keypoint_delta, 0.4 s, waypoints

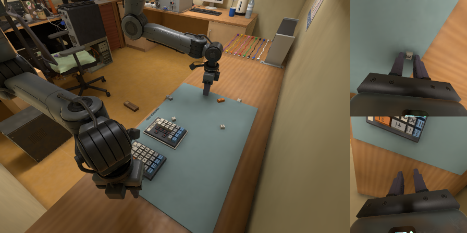R -112 437 159, 0 100 0, 100 0 -3, 28. L 174 507 695, 0 100 0, 31 0 95, 28. Base. Camera 537, 1 71 70, 100 -2 0

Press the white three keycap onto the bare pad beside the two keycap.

L501504500494500482505500516 B500500500
